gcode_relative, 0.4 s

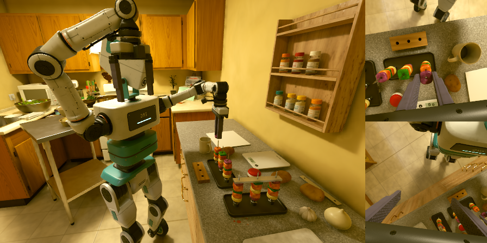R 323 -185 1383, 0 0 -100, 0 100 0, 128. L 488 212 1108, -1 0 -100, -63 77 1, 31. Base. Camera 779 -590 1487, -51 79 -33, 84 54 -2

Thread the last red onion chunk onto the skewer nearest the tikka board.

T2 G91 G1 X2.5 Y0.4 Z-20.8 A-0.1 B-0.6 C0.0 S29.1
